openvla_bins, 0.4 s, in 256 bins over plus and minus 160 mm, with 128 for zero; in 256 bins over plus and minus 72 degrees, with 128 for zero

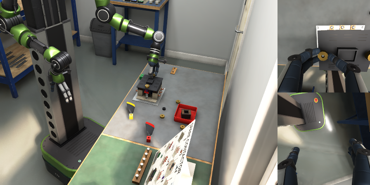R -425 10 1418, 0 83 55, 77 35 -54, 126, tips 0 -75 146, 12 74 147, -12 74 147. L 90 -112 1651, 1 78 62, -42 57 -71, 17, tips 0 17 144, 12 -18 146, -12 -16 146. Base. Camera 1732, 2 -81 -58

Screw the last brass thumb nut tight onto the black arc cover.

128 128 128 128 128 128 255 128 128 128 128 128 128 128 128 128 128 127 129 127 203 181 3 128 126 126 128 130 127 128 129 127 128 128 128
